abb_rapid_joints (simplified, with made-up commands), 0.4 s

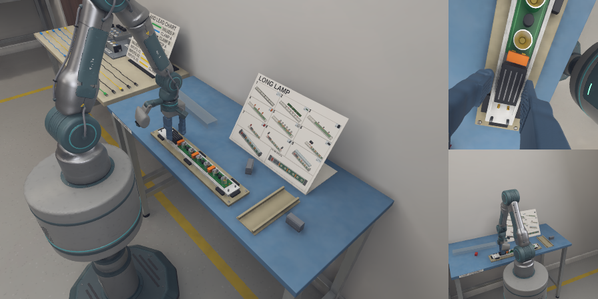R joints -3 23 135 2 26 -86, 383 23 52, -8 1 -100, -100 5 8, 46. Torso joints 200. Base. Camera -176 -889 853, 53 56 -64, 73 -68 1
MoveAbsJ [-3.1,23.0,135.3,1.9,26.1,-85.6], v10, fine, tool0;
g_MoveTo 46.1;
Set_torso [199.6];
Set_base [0.0,0.0,0.0];

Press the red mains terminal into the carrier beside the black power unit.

MoveAbsJ [-9.3,22.5,129.4,3.0,32.2,-76.0], v150, fine, tool0;
Set_base [0.0,0.2,0.0];
